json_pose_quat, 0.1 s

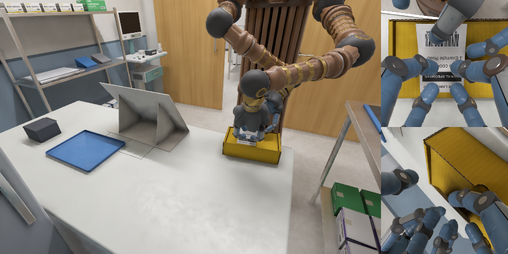R 596 -11 111, 65 -51 -56, 46 85 -24, 100, tips 0 -60 179, 18 4 181, 0 60 179, -22 1 180. L 677 -6 114, -47 -2 -88, -66 67 33, 31, tips 0 25 179, 25 0 179, 0 -25 179, -25 0 179. Base. Camera 1375 43 549, -78 -35 -52, -38 92 -4
{"right": {"position": [0.596, -0.011, 0.111], "rotation": [0.417, 0.162, 0.867, -0.217], "gripper": 0.100, "thumb": [0.000, -0.060, 0.179], "index": [0.018, 0.004, 0.181], "middle": [0.000, 0.060, 0.179], "ring": [-0.022, 0.001, 0.180]}, "left": {"position": [0.677, -0.006, 0.114], "rotation": [0.226, 0.394, -0.886, -0.088], "gripper": 0.031, "thumb": [0.000, 0.025, 0.179], "index": [0.025, 0.000, 0.179], "middle": [0.000, -0.025, 0.179], "ring": [-0.025, 0.000, 0.179]}, "base": [0.000, 0.000, 0.000]}

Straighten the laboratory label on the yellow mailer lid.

{"right": {"gripper": 0.099, "thumb": [0.000, -0.059, 0.179], "index": [0.018, 0.003, 0.182], "ring": [-0.023, 0.001, 0.180]}, "left": {"position": [0.675, -0.006, 0.110], "rotation": [0.231, 0.394, -0.885, -0.092], "gripper": 0.030, "thumb": [0.000, 0.026, 0.179]}}
